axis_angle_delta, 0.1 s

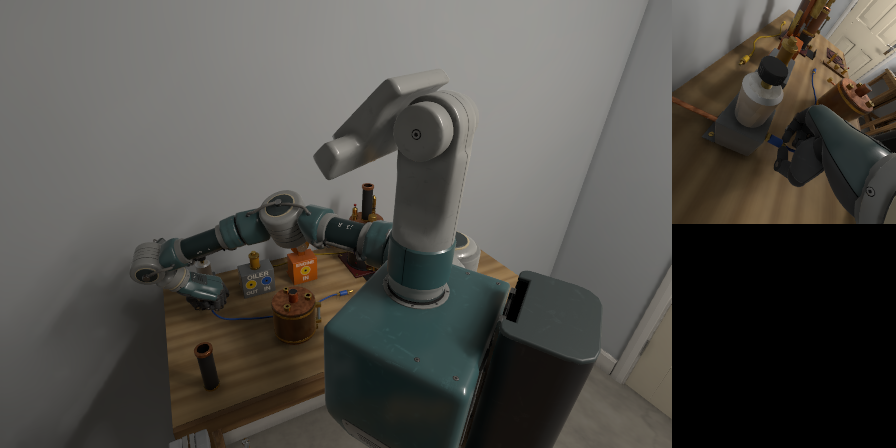R 613 -76 37, 10 -7 -99, -58 -82 0, 0, tips 18 36 107, 19 58 109, 7 43 74, -10 40 66, -21 39 59. Base. Camera -63 354 701, 48 -73 -49, -83 -56 0

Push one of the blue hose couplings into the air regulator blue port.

position: 0.3 -0.1 0.0; rotation: -0.37 -0.91 0.19 0.1; thumb: 0.2 1.4 -1.0; index: 0.3 -1.6 -1.1; middle: 0.0 0.0 -0.2; ring: 0.0 0.1 -0.2; little: 0.0 0.1 -0.2
base: 0.0 0.0 0.0
